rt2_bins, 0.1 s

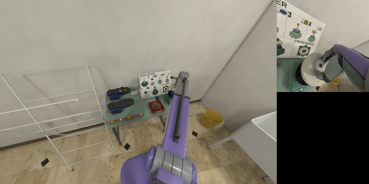R 610 -481 241, 0 0 -100, 76 -65 0, 33, tips 15 19 122, 24 68 123, 6 66 123, -8 29 66, -17 31 58. Base. Camera 33 143 881, 67 -23 -70, -33 -95 0

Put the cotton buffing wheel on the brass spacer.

0 128 128 124 128 128 128 206 128 129 128 128 128 128 128 128 128 128 128 128 128 128 128 128 128 128
